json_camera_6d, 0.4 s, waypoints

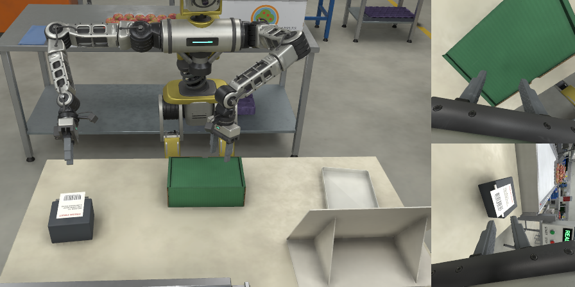R -471 50 1508, 13 91 -39, 11 -40 -91, 27. L 15 34 1571, -10 86 49, -67 -42 61, 59. Base. Camera 1062, 3 -82 -57
{"right": {"position": [-0.471, 0.050, 1.508], "rotation": [0.985, -0.074, 0.154, 0.112, -0.404, -0.908], "gripper": 0.027}, "left": {"position": [0.015, 0.034, 1.571], "rotation": [-0.736, 0.273, -0.619, -0.670, -0.424, 0.610], "gripper": 0.059}, "base": [0.000, 0.000, 0.000]}

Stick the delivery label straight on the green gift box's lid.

{"right": {"position": [-0.471, 0.050, 1.508], "rotation": [0.985, -0.073, 0.154, 0.112, -0.404, -0.908], "gripper": 0.027}, "left": {"position": [0.033, 0.039, 1.555], "rotation": [-0.496, 0.362, -0.789, -0.859, -0.337, 0.386], "gripper": 0.046}, "base": [0.000, 0.000, 0.000]}
